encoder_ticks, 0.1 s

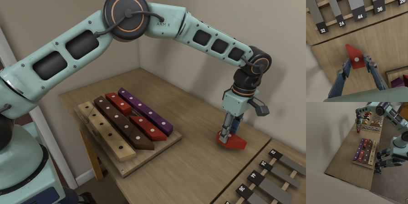R joints 11 59 -22 60 22 65 60, 633 -234 65, 1 2 -100, -100 5 0, 44. Torso joints 382. Base. Camera 137 -432 537, 50 65 -57, 78 -62 -3
2172,2715,1797,2735,2298,2785,2735,44,382,0,0,2048

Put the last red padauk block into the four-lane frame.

2127,2644,1782,2816,2291,2781,2747,35,383,0,0,2048
